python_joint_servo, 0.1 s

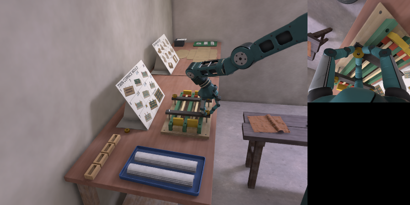R joints -39 48 25 -22 -108 -33, 459 262 88, 0 0 -100, 31 95 -1, 22, tips 0 -20 151, 16 9 150, -17 10 150. Torso joints 834. Base. Camera -500 626 701, 88 -8 -47, -13 -99 -8
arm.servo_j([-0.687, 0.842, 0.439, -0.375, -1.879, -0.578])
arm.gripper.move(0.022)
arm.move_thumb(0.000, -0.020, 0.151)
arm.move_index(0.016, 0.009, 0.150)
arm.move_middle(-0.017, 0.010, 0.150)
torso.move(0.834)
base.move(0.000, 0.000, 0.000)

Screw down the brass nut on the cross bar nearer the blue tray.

arm.servo_j([-0.688, 0.826, 0.476, -0.386, -1.893, -0.600])
arm.gripper.move(0.007)
arm.move_thumb(0.000, -0.007, 0.144)
arm.move_index(0.000, 0.000, 0.140)
arm.move_middle(0.000, 0.000, 0.140)
